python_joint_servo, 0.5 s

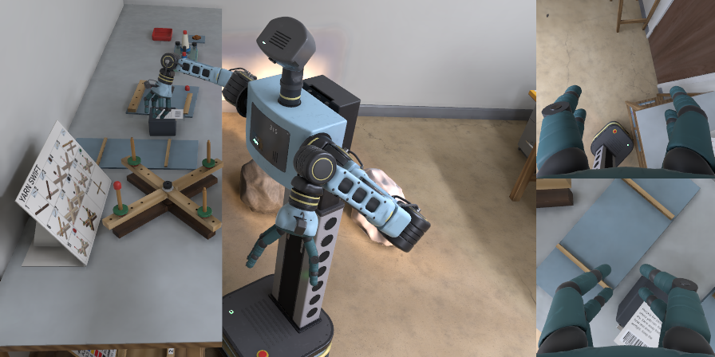R joints 125 137 -106 86 -94 84 -151, 196 -670 135, 42 8 -91, 20 -98 0, 37, tips 19 -26 132, 19 26 131, -19 27 131, -19 -27 131. L joints 136 90 -94 114 -97 110 -23, 402 472 435, 42 24 -88, 73 -67 16, 112, tips 19 66 131, 19 -66 131, -19 -66 131, -19 66 131. Torso joints 752. Base. Camera 857 993 1196, -48 -63 -61, -83 56 7
right.servo_j([2.181, 2.393, -1.848, 1.495, -1.639, 1.470, -2.627])
right.gripper.move(0.037)
right.move_thumb(0.019, -0.026, 0.132)
right.move_index(0.019, 0.026, 0.131)
right.move_middle(-0.019, 0.027, 0.131)
right.move_ring(-0.019, -0.027, 0.131)
left.servo_j([2.367, 1.578, -1.647, 1.982, -1.697, 1.916, -0.408])
left.gripper.move(0.112)
left.move_thumb(0.019, 0.066, 0.131)
left.move_index(0.019, -0.066, 0.131)
left.move_middle(-0.019, -0.066, 0.131)
left.move_ring(-0.019, 0.066, 0.131)
torso.move(0.752)
base.move(0.000, 0.000, 0.000)

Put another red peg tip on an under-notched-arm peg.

right.servo_j([2.182, 2.391, -1.850, 1.494, -1.639, 1.469, -2.627])
right.move_thumb(0.019, -0.027, 0.132)
right.move_middle(-0.019, 0.026, 0.131)
left.servo_j([2.366, 1.576, -1.648, 1.980, -1.698, 1.915, -0.407])
base.move(-0.070, -0.122, -0.002)
